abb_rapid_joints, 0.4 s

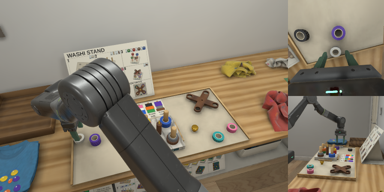R joints -39 54 62 0 64 -39, 580 343 77, 0 -1 -100, -98 20 0, 59. Torso joints 428. Base. Camera 19 176 741, 72 -16 -68, -25 -97 -3
MoveAbsJ [-39.4,53.7,62.2,-0.3,64.4,-38.7], vmax, fine, tool0;
g_MoveTo 59.5;
Set_torso [428.3];
Set_base [0.0,0.0,0.0];

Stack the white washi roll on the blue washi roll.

MoveAbsJ [-40.1,55.5,60.5,-0.1,64.0,-39.8], vmax, fine, tool0;
Set_base [0.0,0.1,0.0];
